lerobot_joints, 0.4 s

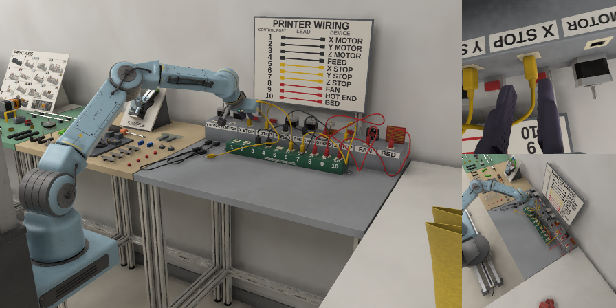R joints -9 52 -56 67 61 60 -74, 782 -181 970, 67 0 -74, -1 100 -1, 23. Torso joints 400. Base. Camera -639 -989 1419, 80 49 -34, 52 -86 -1
{"j1.pos": -8.6, "j2.pos": 52.3, "j3.pos": -55.7, "j4.pos": 67.5, "j5.pos": 60.6, "j6.pos": 60.3, "j7.pos": -74.2, "grip.pos": 32, "t1.pos": 399.5, "forward.pos": 0.0, "left.pos": 0.0, "turn_left.pos": 0.0}

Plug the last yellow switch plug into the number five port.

{"j1.pos": -8.8, "j2.pos": 47.0, "j3.pos": -58.1, "j4.pos": 69.9, "j5.pos": 52.3, "j6.pos": 73.3, "j7.pos": -67.8, "grip.pos": 32, "t1.pos": 400.2, "forward.pos": 0.0, "left.pos": 0.0, "turn_left.pos": 0.0}
